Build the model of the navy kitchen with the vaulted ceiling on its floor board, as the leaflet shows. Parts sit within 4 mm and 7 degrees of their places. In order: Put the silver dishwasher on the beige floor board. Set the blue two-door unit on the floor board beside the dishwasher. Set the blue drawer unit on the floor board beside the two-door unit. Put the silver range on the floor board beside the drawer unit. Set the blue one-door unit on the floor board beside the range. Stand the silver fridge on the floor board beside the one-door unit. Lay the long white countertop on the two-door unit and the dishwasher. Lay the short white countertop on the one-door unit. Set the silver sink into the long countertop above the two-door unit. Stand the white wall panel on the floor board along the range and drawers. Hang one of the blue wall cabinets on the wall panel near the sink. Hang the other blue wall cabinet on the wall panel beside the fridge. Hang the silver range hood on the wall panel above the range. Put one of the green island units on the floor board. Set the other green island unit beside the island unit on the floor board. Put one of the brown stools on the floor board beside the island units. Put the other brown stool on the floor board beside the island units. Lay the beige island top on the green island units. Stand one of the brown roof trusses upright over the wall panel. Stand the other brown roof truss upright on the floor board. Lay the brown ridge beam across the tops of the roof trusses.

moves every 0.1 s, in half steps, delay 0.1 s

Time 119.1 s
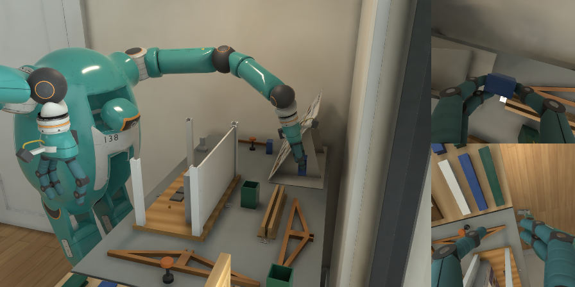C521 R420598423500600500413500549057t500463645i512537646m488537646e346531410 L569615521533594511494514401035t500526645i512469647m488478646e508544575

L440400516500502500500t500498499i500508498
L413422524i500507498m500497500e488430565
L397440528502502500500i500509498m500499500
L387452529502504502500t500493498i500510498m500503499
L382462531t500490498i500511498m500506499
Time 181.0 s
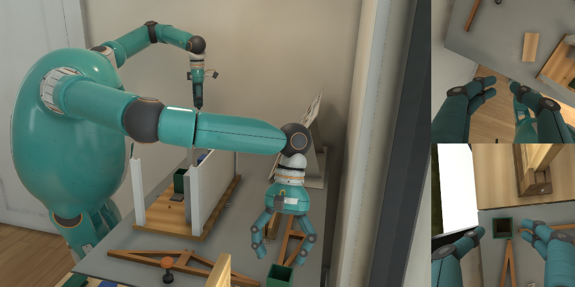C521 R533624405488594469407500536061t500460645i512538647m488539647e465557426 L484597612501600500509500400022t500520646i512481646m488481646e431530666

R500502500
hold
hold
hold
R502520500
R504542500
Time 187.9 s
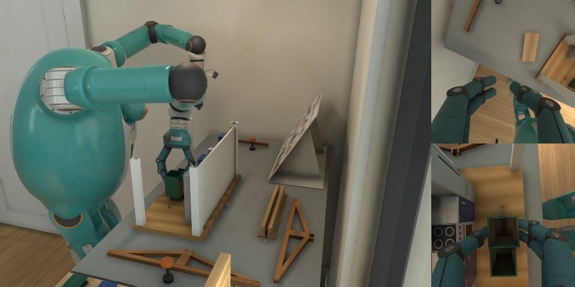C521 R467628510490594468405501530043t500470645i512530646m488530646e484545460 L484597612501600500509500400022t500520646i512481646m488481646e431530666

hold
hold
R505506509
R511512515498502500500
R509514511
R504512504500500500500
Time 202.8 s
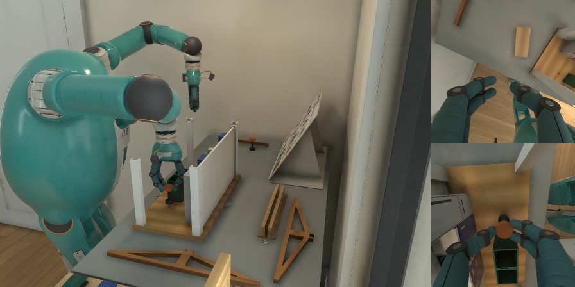C521 R464632496499600501405499531020t500481645i512519646m488518646e468547425 L480597603501600500509500400022t500520646i512481646m488481646e428530657

R502514500
R500514500
R498512500
R500510500
hold
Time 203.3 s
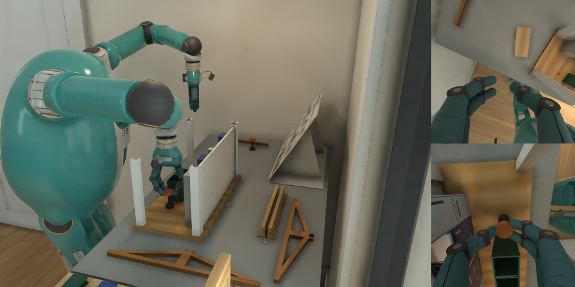C521 R464635496499600501405499531020t500481645i512519646m488518646e468549426 L480597603501600500509500400022t500520646i512481646m488481646e428530657

hold
hold
Rt500508497i500493498m500495498 L500474500t500509500i500492500m500491500
R500498500t500500501i500499500m500499500 L500452498500496498500t500510500i500490500m500490500
Rt500498500i500501500m500502500 L503454492500478498500t500509500
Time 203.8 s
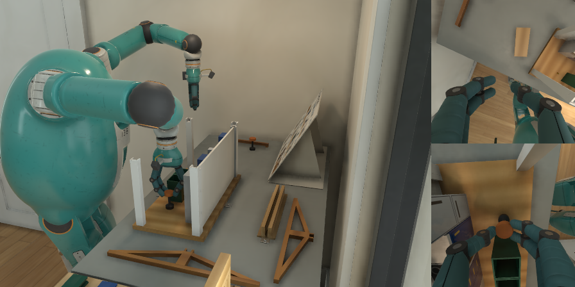C521 R464635496499600501405499531021t500481645i512520646m488518646e468549426 L480592602502600500510500401033t500526646i512475646m488475646e427528657

R500494500t500497500i500503500m500503500 L505472486500458500500
R500474500t500497499i500504500m500504500 L506488480500442502500
R500448500t500492500i500508500m500508500e491460493 L508498477500432500500
R501422494t500493500i500506500e481442486 L509502475500426500500
R506404484e468434475 L509502475500426500500
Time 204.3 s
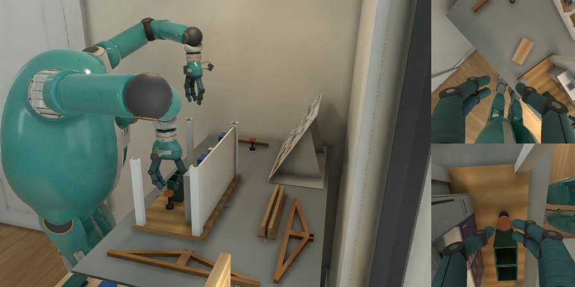C521 R464624496499600501405499531036t500473645i512527646m488525646e466541424 L482588597502600500560499420042t500530646i512471646m488471646e431526653

R512400461 L507504475500426500500
R522402440 L509504473500426500500e520488480
R526410424 L509502473500426500500e520486480
R528418416 L507502475500426500500e520488480
R533428409 L507506475500426502500
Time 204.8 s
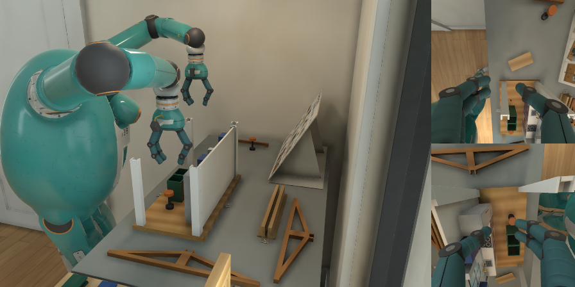C521 R470599479499600502405498531040t500471645i512528646m488528646e446528409 L484589590501600501597500477042t500530646i512471646m488471646e437523648

R535436405 L509500475500426500500
R533460405498500500500 L509502475500424500500
R531482411 L508504477500428500500
R525492426 L508504479500436500500
R520496444 L508504481500442500500
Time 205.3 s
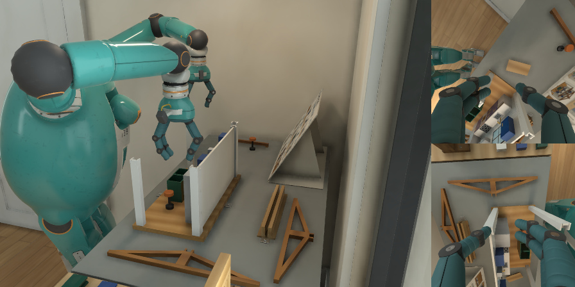C521 R478589455499600502405499531040t500471645i512528646m488528646e427528399 L486590583500600501591500543042t500530646i512471646m488471646e442522643

R511498471 L506506484500454500500e508490485
L503508490500466500500
R500500500 L501504494500482500500
R500502500498500500500
hold
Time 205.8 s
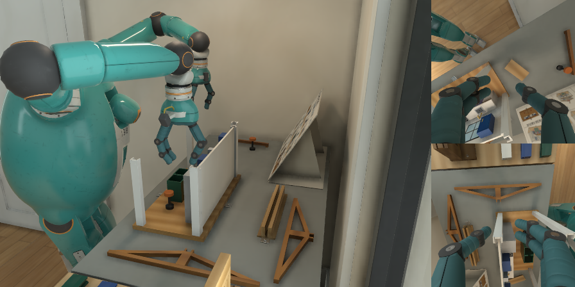C521 R479589451499600501405499531040t500471645i512528646m488528646e426528399 L487591581499600501576500565042t500530646i512471646m488471646e443521640

hold
hold
hold
R502502502
L500498502
hold
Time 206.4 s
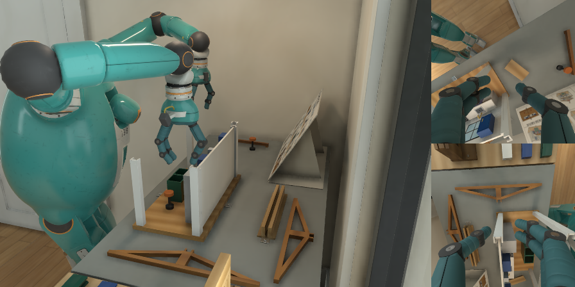C521 R480589452499600500405499531040t500471645i512528646m488528646e426528399 L487591581500600501576500564042t500530646i512471646m488471646e443521640

hold
hold
B501502500
B503507500
B506515500
L502502504 B509522500
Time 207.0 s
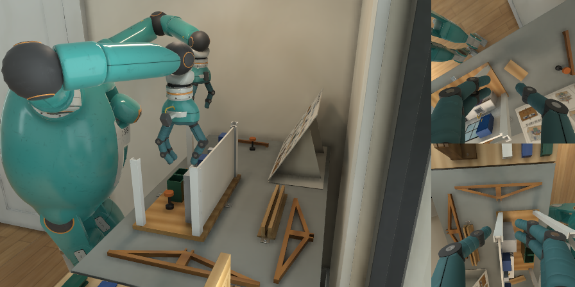C521 R480589454500600501405499531040t500471645i512528646m488528646e427528402 L487590583500600501577499564042t500530646i512471646m488471646e444520644

B512527499
B513531499
R502500500 B513533499
L500500500 B513532500
B512528500
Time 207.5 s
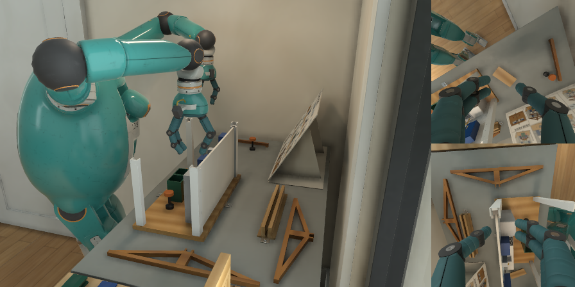C521 R485589472499600500405499531040t500471645i512528646m488528646e432528419 L493591601500600501577500564042t500530646i512471646m488471646e449521660

B510523500
B508518499
B504510500
hold
hold
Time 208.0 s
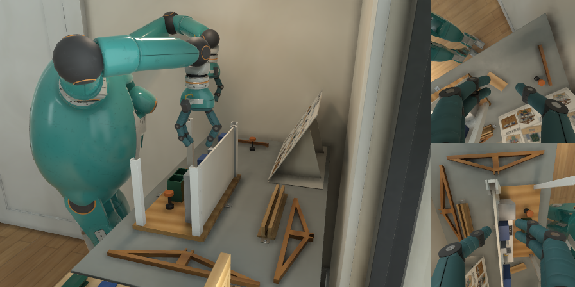C521 R488589481499600500405499531040t500471645i512528646m488528646e434528428 L495591610499600501577500564042t500530646i512471646m488471646e452521669

hold
hold
hold
hold
hold
